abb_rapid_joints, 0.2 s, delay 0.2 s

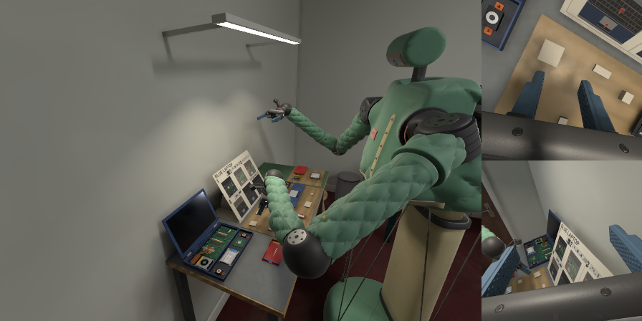R joints 0 49 26 124 -74 59 -34, 635 -442 474, 62 77 -14, 78 -63 2, 110. L joints 64 33 -91 117 -136 78 84, 655 -13 95, 33 -12 -94, -6 -99 10, 42. Torso joints 798. Base. Camera 584 939 771, 15 -91 -38, -99 -14 -6
T_ROB_R: MoveAbsJ [0.1,49.2,25.6,123.8,-73.7,58.6,-34.4], vmax, fine, tool0;
T_ROB_R: g_MoveTo 110.0;
T_ROB_L: MoveAbsJ [64.1,32.9,-90.5,116.6,-135.5,78.3,84.3], vmax, fine, tool0;
T_ROB_L: g_MoveTo 42.1;
Set_torso [797.9];
Set_base [0.0,0.0,0.0];

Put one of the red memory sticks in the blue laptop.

T_ROB_R: MoveAbsJ [0.1,49.2,25.6,123.8,-73.8,58.5,-34.4], vmax, fine, tool0;
T_ROB_L: MoveAbsJ [63.8,25.8,-94.6,119.3,-138.0,83.8,85.0], vmax, fine, tool0;
Set_base [0.1,0.0,0.0];
